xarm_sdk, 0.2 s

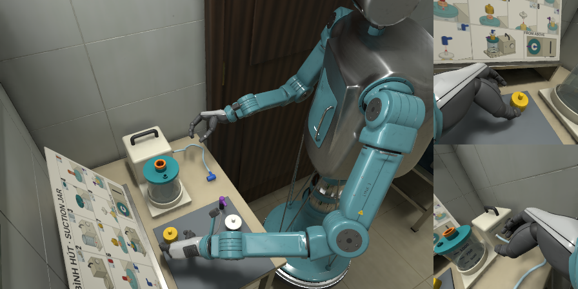R 542 -3 920, 47 73 -50, 84 -54 0, 30, tips 15 24 124, 21 70 125, 4 70 126. L 573 358 826, 42 -61 -67, -83 -56 0, 43, tips 15 -7 125, 15 -86 125, 6 -44 74. Base. Camera 419 806 1687, 4 -71 -70, -100 -7 1
right.set_servo_cartesian([542.2, -2.5, 920.4, -180.0, -59.9, 57.3])
right.set_gripper_position(267)
right.move_thumb(15.2, 24.4, 124.5)
right.move_index(21.1, 69.6, 125.4)
right.move_middle(4.2, 69.5, 125.6)
left.set_servo_cartesian([573.1, 358.4, 825.6, -179.7, -48.1, -56.0])
left.set_gripper_position(377)
left.move_thumb(15.0, -7.3, 124.7)
left.move_index(14.8, -86.1, 125.3)
left.move_middle(6.0, -43.6, 74.5)
base.move(0.0, 0.0, 0.0)

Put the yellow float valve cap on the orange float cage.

right.set_servo_cartesian([542.2, -2.6, 920.2, -180.0, -59.9, 57.3])
right.set_gripper_position(271)
right.move_thumb(14.7, 24.8, 124.4)
right.move_index(21.0, 69.7, 125.4)
right.move_middle(4.2, 69.7, 125.7)
left.set_servo_cartesian([581.2, 345.4, 812.7, -179.7, -48.1, -56.5])
left.move_thumb(15.0, -7.4, 124.7)
left.move_index(14.8, -86.3, 125.3)
left.move_middle(5.8, -43.2, 73.9)
base.move(0.0, 0.1, 0.0)
